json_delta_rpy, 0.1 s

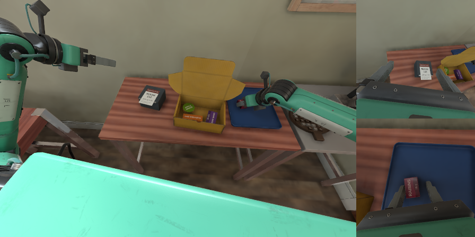R 641 -215 18, 49 21 -85, 40 -92 0, 54. L 496 366 265, 74 -29 -61, -28 -95 12, 110. Base. Camera 125 15 533, 57 12 -81, 20 -98 0

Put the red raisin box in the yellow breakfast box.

{"right": {"position": {"x": -0.2, "y": 0.3, "z": -0.7}, "rotation": {"roll": 0.0, "pitch": 0.2, "yaw": 0.0}, "grip": 0.44}}
